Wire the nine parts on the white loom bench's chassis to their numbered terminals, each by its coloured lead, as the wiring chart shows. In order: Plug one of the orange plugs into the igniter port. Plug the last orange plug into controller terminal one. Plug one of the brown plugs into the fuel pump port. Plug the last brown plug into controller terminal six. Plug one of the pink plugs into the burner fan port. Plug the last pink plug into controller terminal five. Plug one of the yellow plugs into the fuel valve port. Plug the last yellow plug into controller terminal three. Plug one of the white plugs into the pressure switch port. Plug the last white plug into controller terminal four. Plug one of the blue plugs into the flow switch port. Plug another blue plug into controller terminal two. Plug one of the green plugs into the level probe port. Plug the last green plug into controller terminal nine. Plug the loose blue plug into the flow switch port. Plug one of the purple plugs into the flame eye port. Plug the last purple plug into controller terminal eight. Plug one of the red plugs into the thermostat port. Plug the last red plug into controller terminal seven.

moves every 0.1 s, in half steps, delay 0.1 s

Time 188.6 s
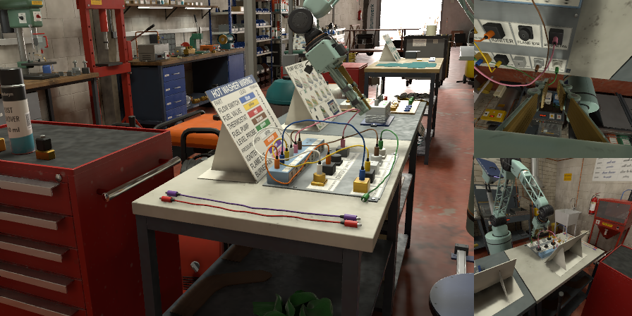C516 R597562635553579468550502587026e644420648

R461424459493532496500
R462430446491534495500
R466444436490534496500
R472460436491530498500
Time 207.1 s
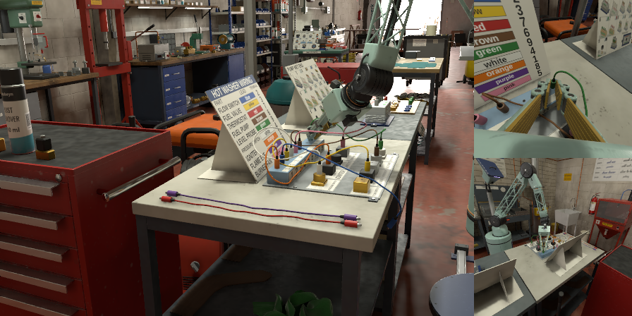C516 R563591652462561570588501547014e635429605

hold
hold
R503498497
R509484484
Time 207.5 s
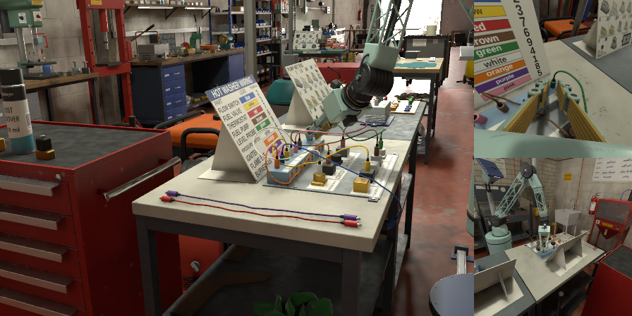C516 R564591652462560570588501547026e635429604

R518468465
R529452448
R534448439
R535442435
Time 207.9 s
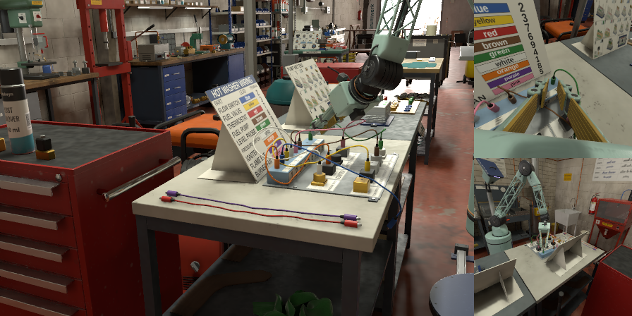C516 R569583642461560570588502547026e645423600

R537440430
R539438427
R542436425
R542436422497502497500
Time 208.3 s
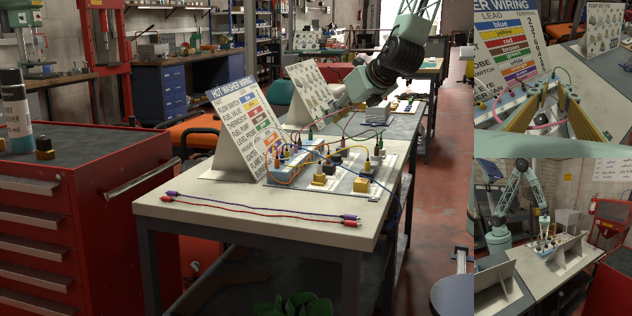C516 R577569627461560569588502548026e661415595

R543440417496500496500
R547448413496500496500
R548458409494500495500
R548468406495502493500
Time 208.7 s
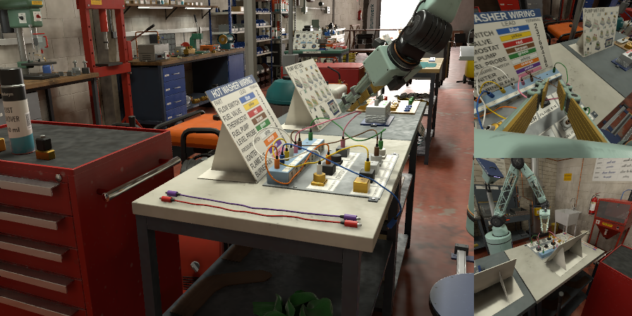C516 R587558608461564567587502549026e676409593

R548474403494502492500
R549486399493500493500
R551492400493500493500
R551500397494500495500
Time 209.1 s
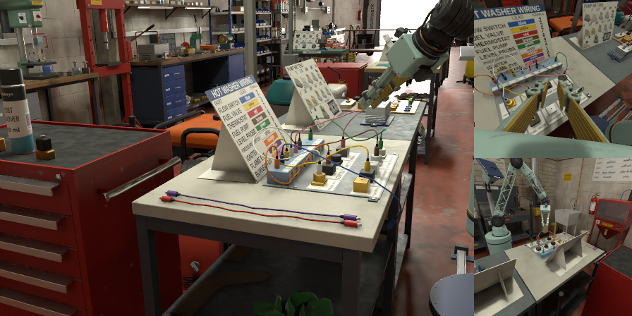C516 R598554587463568564587501549026e684408588

R551506397493500493500
R549516399491500495500
R547526402491500495500
R541540405493500493500
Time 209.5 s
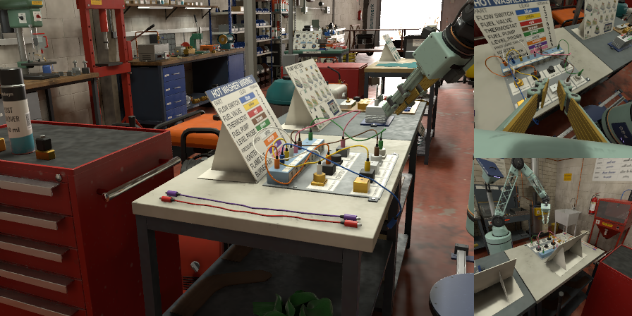C516 R608557566464571561587501550026e688410578

R540550412491500492500
R532562421491500492500
R529570429491498495500
R521578441491498495500
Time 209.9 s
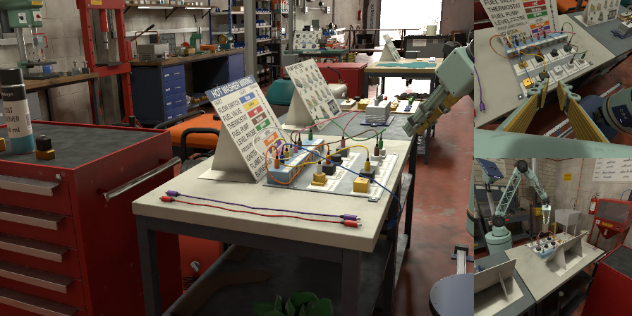C516 R615569549466574558586500551026e687416565

R518580451491498495500
R511582461491498495500
R508582467491498495500
R506578476
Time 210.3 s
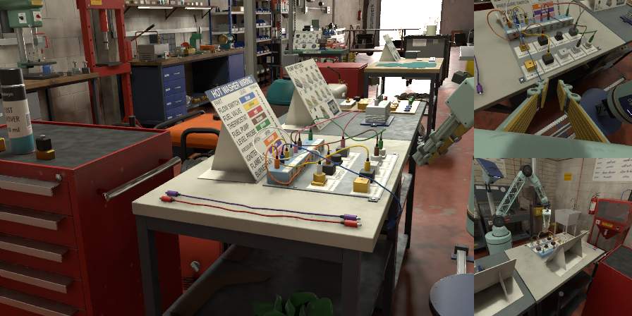C516 R618583541467576555586500551026e683422555

R503576479494500497500
R503574481
R501570484
R502562486
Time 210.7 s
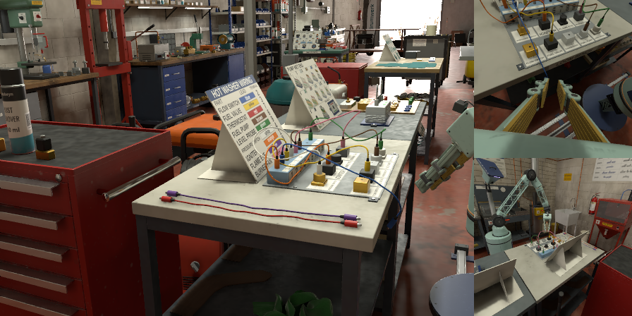C516 R619601536468578554586500551026e677434542

R501550487
R501532493
R500518497
hold
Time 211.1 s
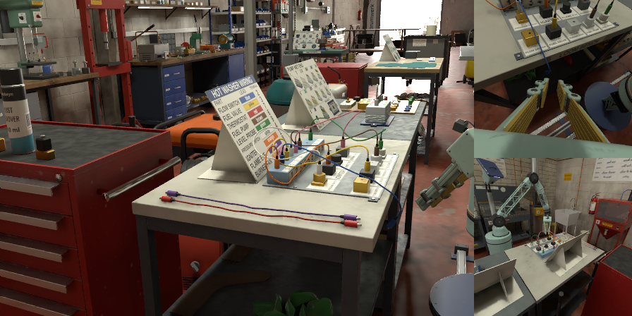C516 R619609535468578554586500551026e675439537

hold
hold
R497514500499498499514
R490528502
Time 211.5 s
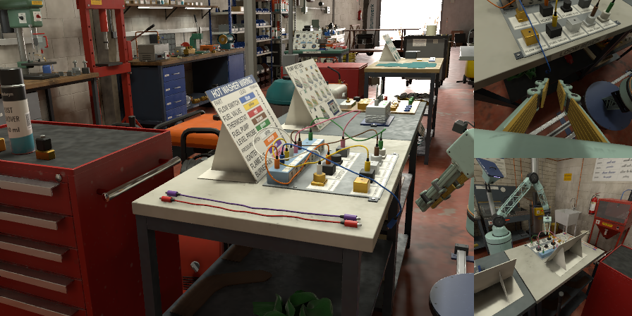C516 R619610535468579553586500552026e674439537

R485542502500496500500
R483548504499494501500
R483552504499494501500
R482548505499494501500
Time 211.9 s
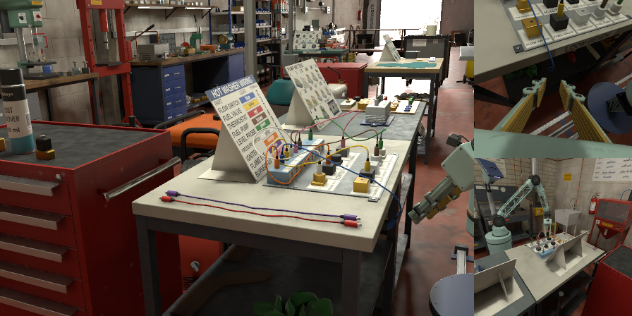C516 R616619535466578552584500554040e669445533

R483544501
R487534502
R492522500
R497512500
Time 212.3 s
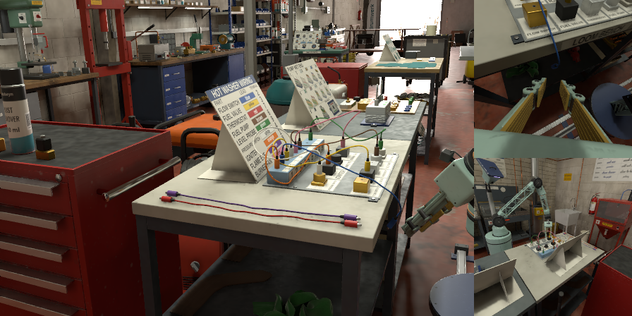C516 R613627536466578552583500555040e666450530

hold
hold
hold
hold
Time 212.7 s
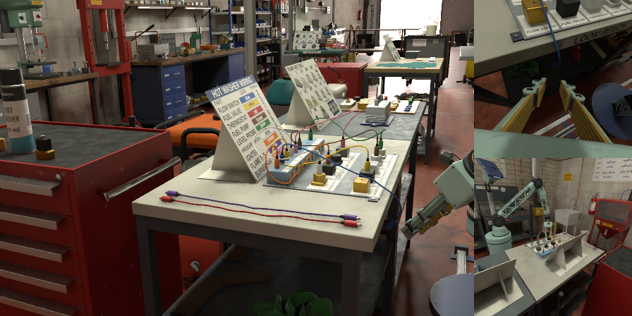C516 R613628536465579551583501556040e665451529

R496500507507496504492
R495498514515494508500
R495500517523492513500
R492498520530490517500
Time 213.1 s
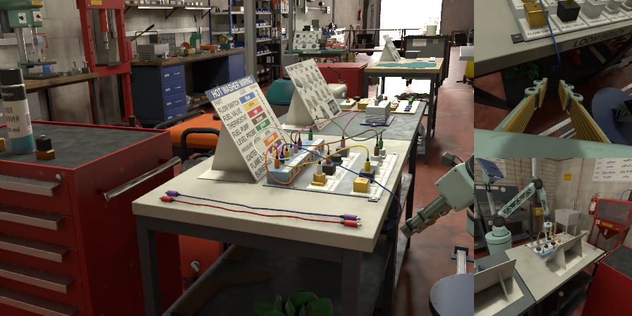C516 R612627538460572556581499559032e666455525

R491500519533488520500
R491500519533486520500
R490500520532488518500
R487502520528490517500
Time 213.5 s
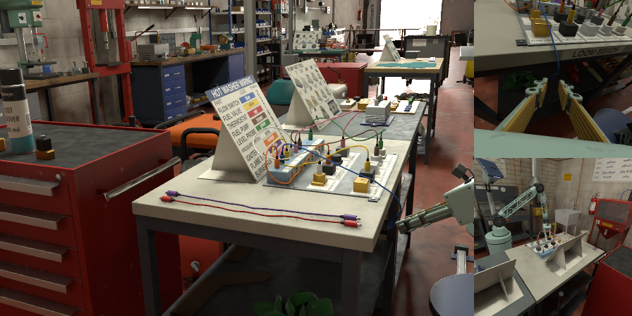C516 R610627542447553566576495565032e668468513

R485502519516494512500
R487500518
R489500515
R493500507
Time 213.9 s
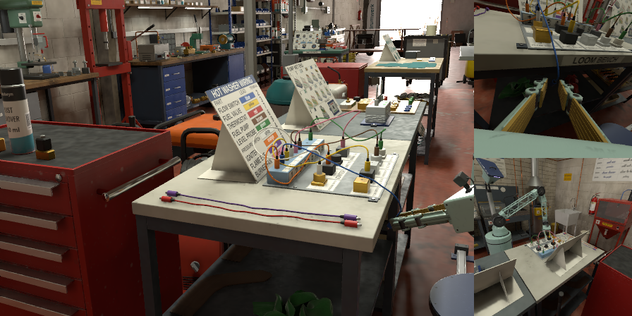C516 R607627546443546568575494566032e667473510

R497500503503500500500
hold
hold
R500500500499500501468
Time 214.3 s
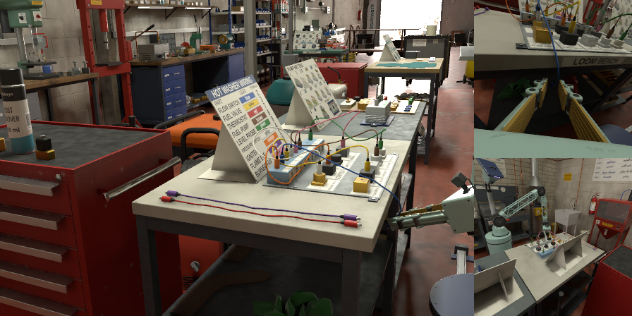C516 R606627546443545569575493566032e666474510

R500500500
R500500500500500500500
R500500500
hold
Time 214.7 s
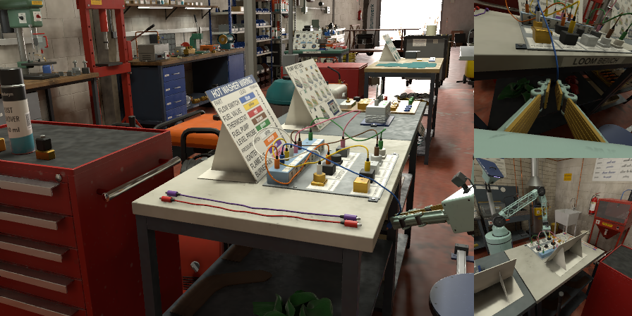C516 R606628546443545569575494566006e666474510

hold
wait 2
R500500500500500500524
hold
hold
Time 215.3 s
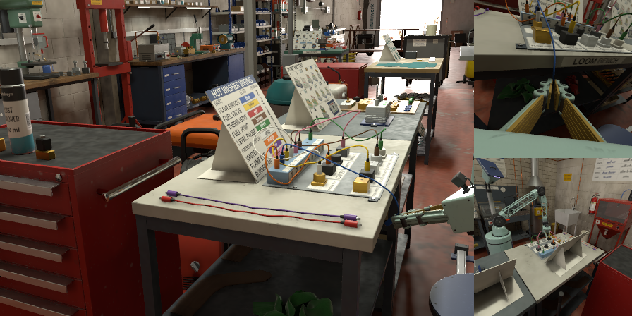C516 R606627546443545569575494566014e666474510

hold
hold
hold
hold
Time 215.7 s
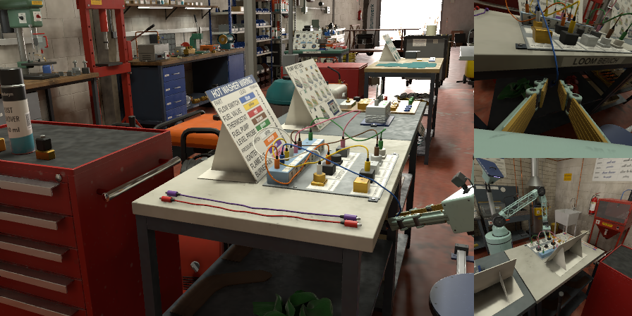C516 R606628546443545569575494566030e666474510

hold
hold
hold
R496502504
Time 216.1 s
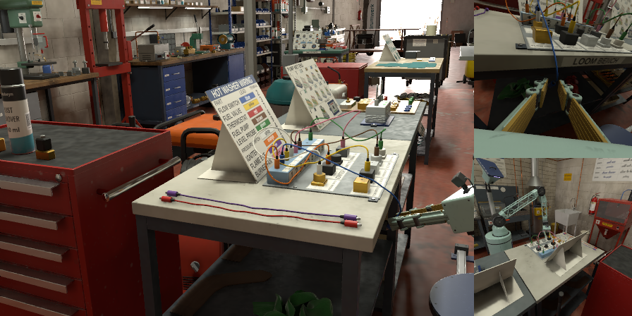C516 R606628546443545569575494566030e666474510

R492504509
R491506510
R493504507
R496502504
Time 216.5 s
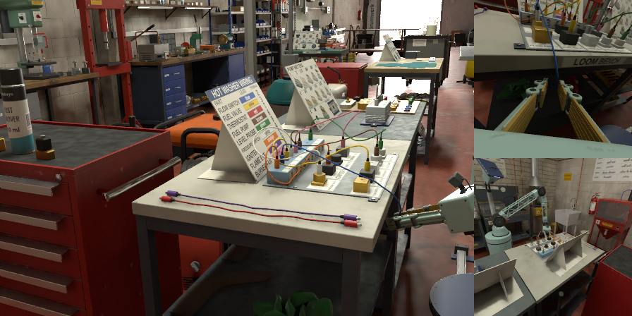C516 R605628548443545569575494566030e664474511

hold
hold
R499500499500500500494
hold
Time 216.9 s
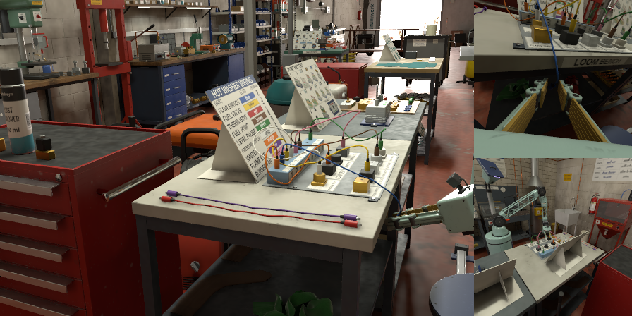C516 R605628548443545569575494566030e664474511

R500500500
hold
R500500500500500500476
hold
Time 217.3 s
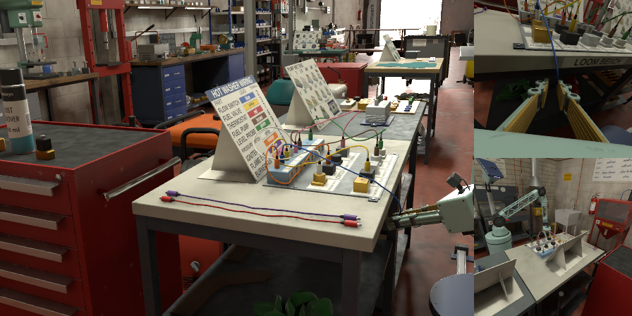C516 R604628548443545569575494566015e664474511

hold
hold
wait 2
R511492488
R519482477
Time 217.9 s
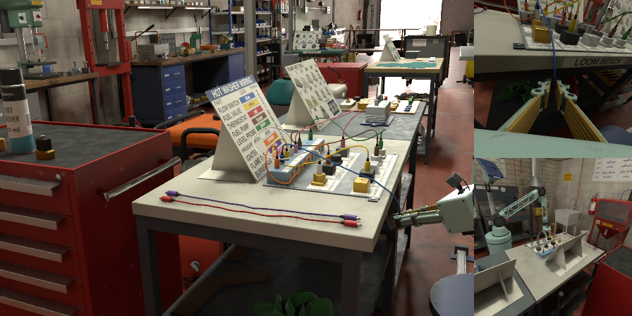C516 R605628548443545569575494566014e665474511

R527466468497498497500
R526454469496498496500
R523442475493498493500
R517434478491498492500
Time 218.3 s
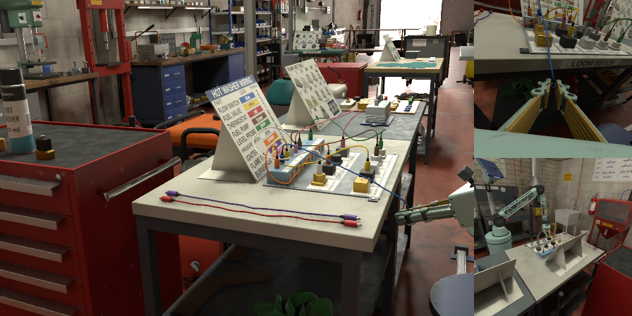C516 R610621542442548566573494568014e673464514

R511426485490500491500
R507418490488498489500
R503412494487498488500
R500406497487498488500
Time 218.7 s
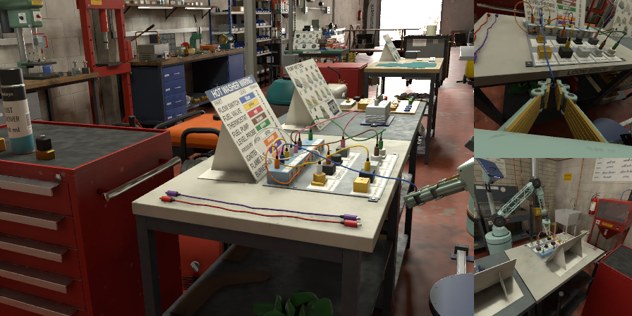C516 R612607539444556561571495570014e678449524

R494402500487498488500
R490400505488496489500
R482402511487496488500
R472406515487496488500
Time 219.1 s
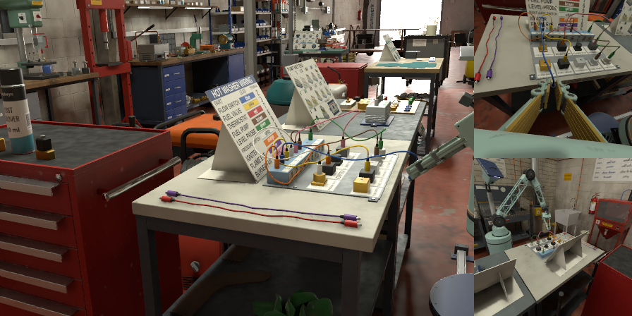C516 R611584539448568552568496573014e685423552

R456414525487496488500
R445426531487496488500
R427450539485496489500
R418472545487496491500
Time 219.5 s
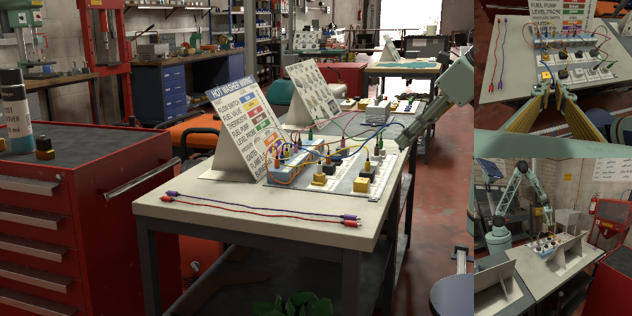C516 R601567544455578543566497575014e686412574

R418504545488496492500
R428530537487496493500
R449552526490496496500
R471564517493496499500
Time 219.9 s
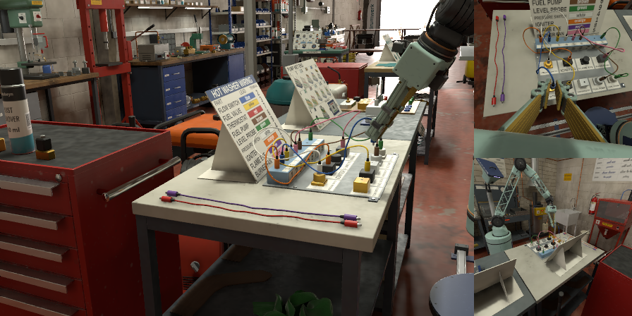C516 R587567552461585535565498576014e679412581

R489566506
R497562503499498501500
R501552499
R501542499
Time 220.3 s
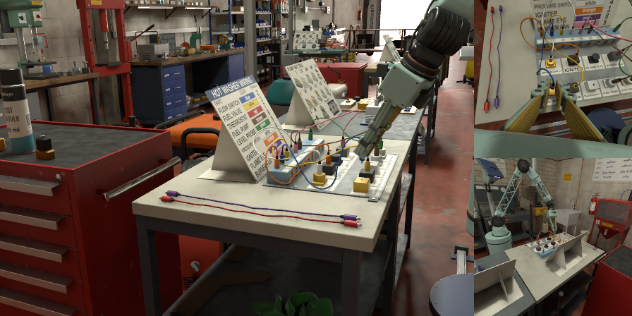C516 R582582555461586532563500577014e669417577

R501526499
R501514501
hold
R500502500
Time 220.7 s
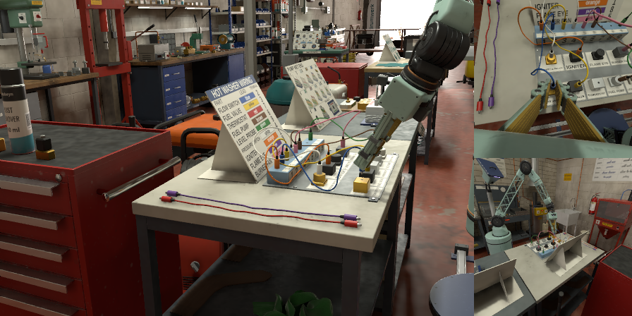C516 R582587555461586532563500578014e667419575

hold
hold
hold
R501506499
R501512499
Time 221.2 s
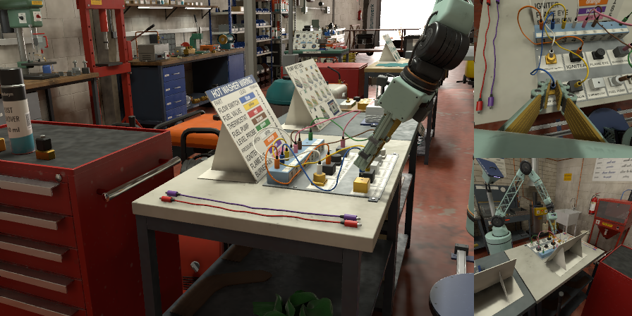C516 R582587555461586532563500578014e667419575

R499514499
R500512500
R500512500
R500514500
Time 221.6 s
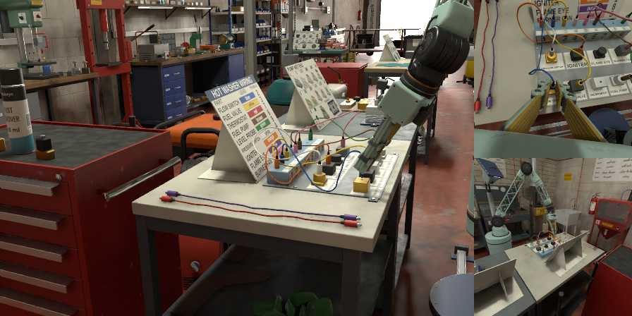C516 R582590554461586532563500578014e666420573

R500516500
R500516500
R500520500
R500522500
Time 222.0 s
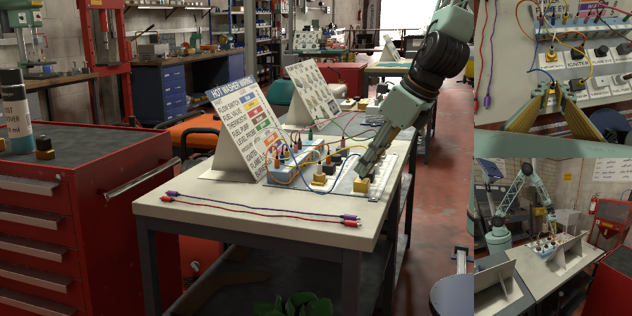C516 R582592554460586532563500578014e665422572

R500520500
hold
hold
R500506500
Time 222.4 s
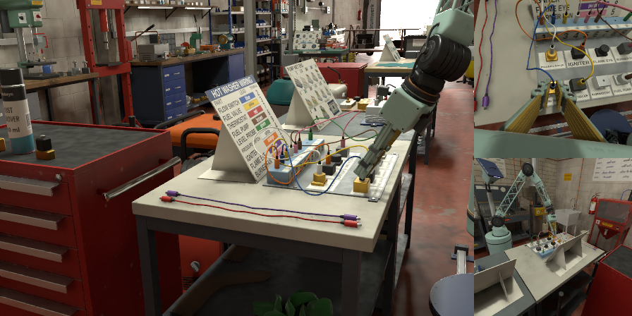C516 R583593554460586533563500578014e664422571

R500498500
hold
hold
R500498500499500501512
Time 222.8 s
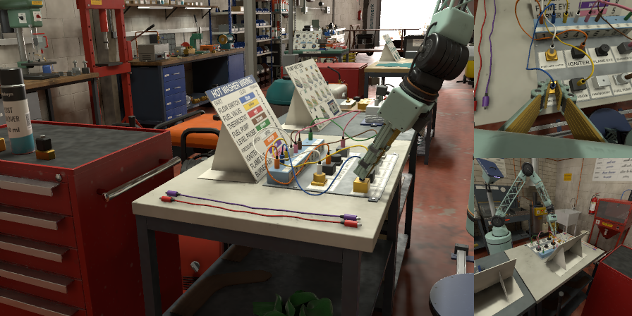C516 R582593554461586532563500578014e664422572

R500500500500500500500
hold
R503496497
R510478493
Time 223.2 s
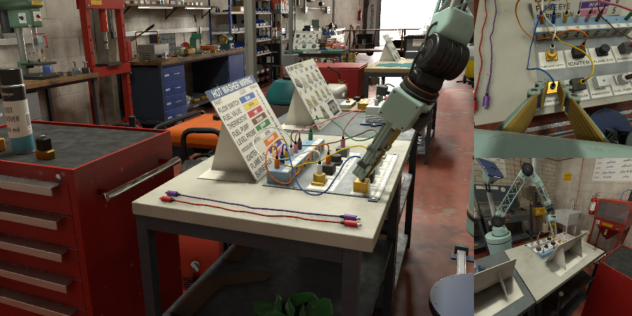C516 R582593554461586532563500578026e665422572

R519456485
R529436478
R536426473
R538418470
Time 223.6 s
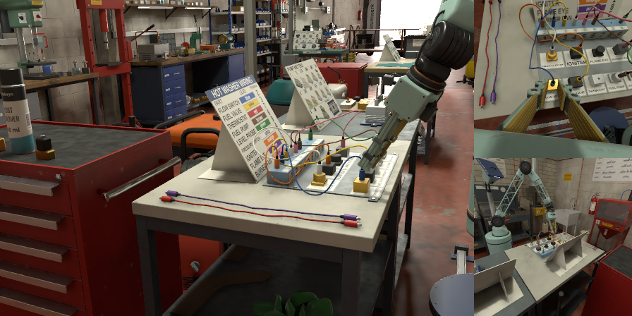C516 R587582551460586531563501578026e674416576

R537414469
R535410464
R524410462501500499500
R485416460503498500500
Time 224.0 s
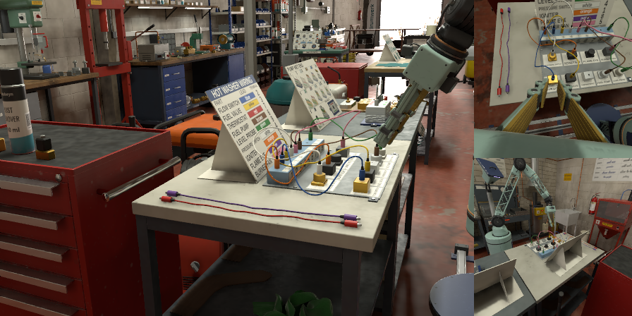C516 R595564544460586531563501578026e686409582

R444430460503498503500
R413452464504498504500
R398466469506496508500
R391478474506494511500
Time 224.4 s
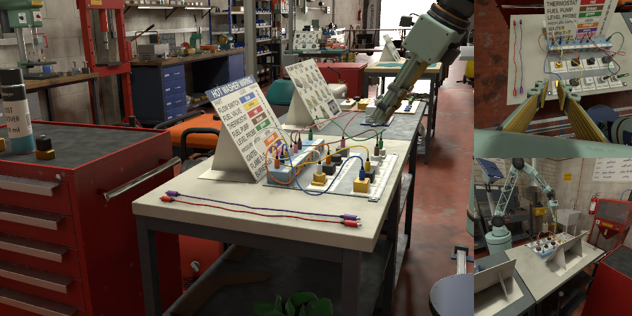C516 R583550536458585532561500579026e682411580

R389484477506492511500
R387490478505492513500
R386494480506492514500
R387500484505492515500
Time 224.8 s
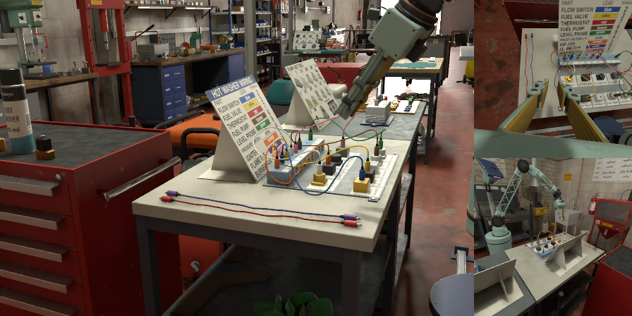C516 R560547531453582533558500582026e670418573

R386504488505492515500
R386510494503490514500
R388516495503490514500
R394522503503492514500
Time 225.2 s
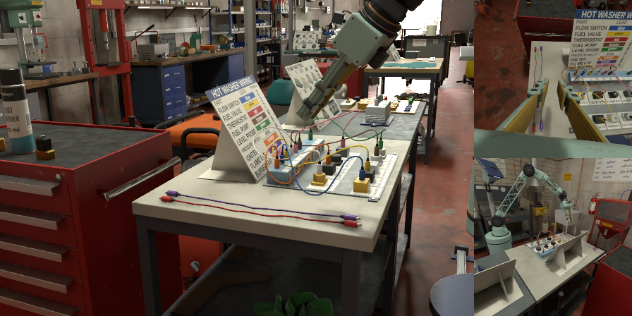C516 R537548528447578534554500584026e657427568

R397528506506492514500
R400532511506490514500
R406536514503490514500
R413538518502492513500
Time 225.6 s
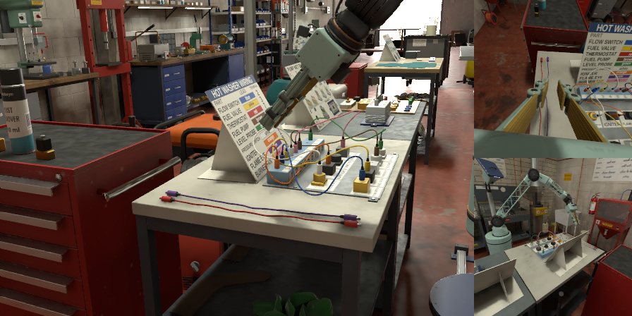C516 R516554530441573535550499586026e645437566

R417540519503492511500
R420544522503492511500
R426544524503492511500
R433544526503492511500
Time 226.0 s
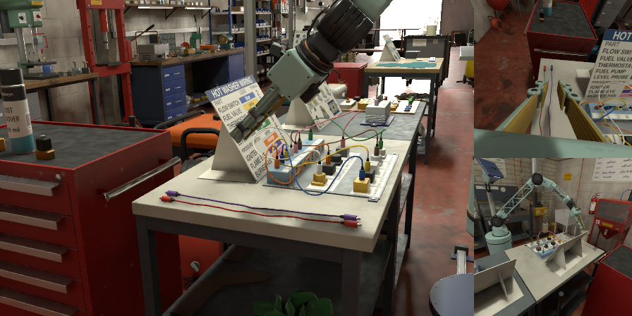C516 R499562534436569534547500588026e635445565

R439544525502492510500
R442542525502494510500
R444542525503494508500
R450544525502494507500
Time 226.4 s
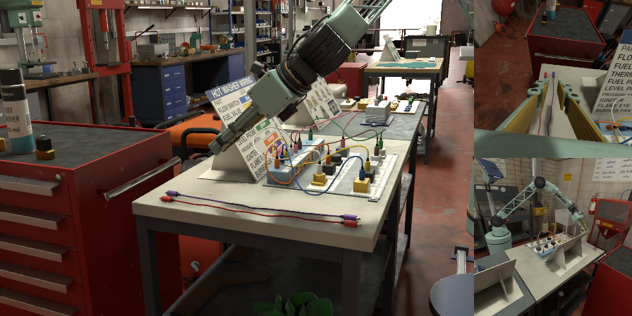C516 R488570539432566533544500590026e629451566

R454542526502496507500
R457540523
R456542525502496504500
R459538527
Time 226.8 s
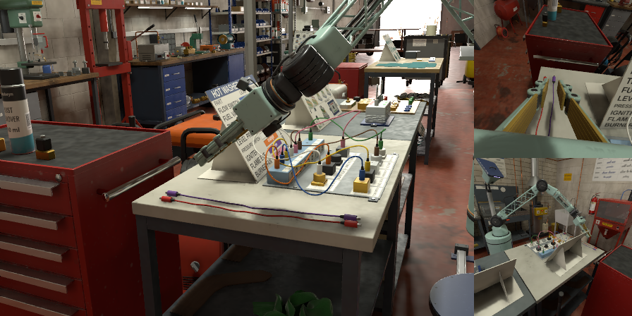C516 R478578544430563533542500591026e621458567

R461538524
R460540523500498503500
R460538523
R464534521
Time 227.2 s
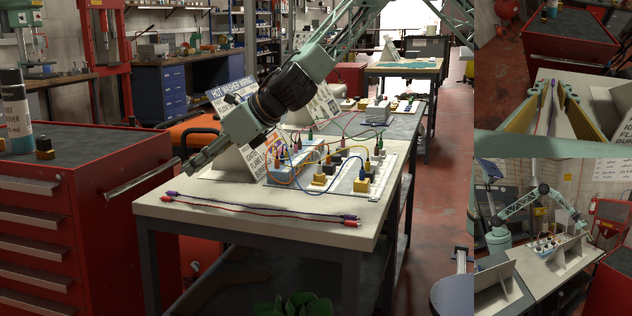C516 R469587550429562533541500591026e612467569

R470530518
R475524515
R482516511
R492508506
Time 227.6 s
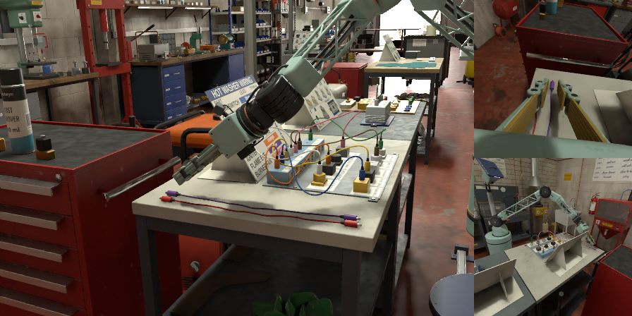C516 R463593553428562533541500591026e608472570

R496506502
hold
R500500500
hold
